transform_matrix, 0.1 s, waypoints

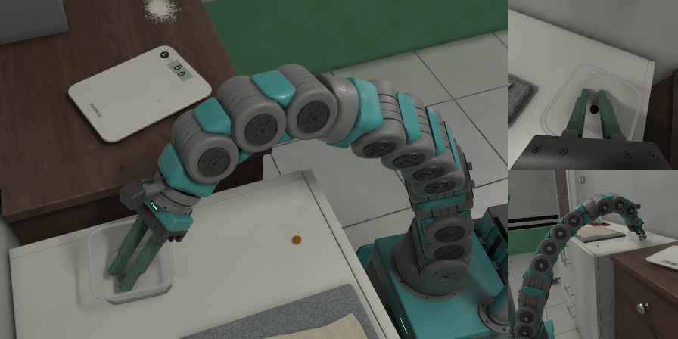R 702 128 842, 61 30 -74, 43 -90 0, 20. Camera 605 546 1566, -14 -61 -78, -97 22 0
matrix: 0.663 0.434 0.610 0.702 0.318 -0.901 0.295 0.128 0.678 -0.001 -0.735 0.842; gripper: 0.020

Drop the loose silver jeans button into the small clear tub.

matrix: 0.663 0.434 0.610 0.701 0.319 -0.901 0.294 0.128 0.677 -0.001 -0.736 0.842; gripper: 0.025
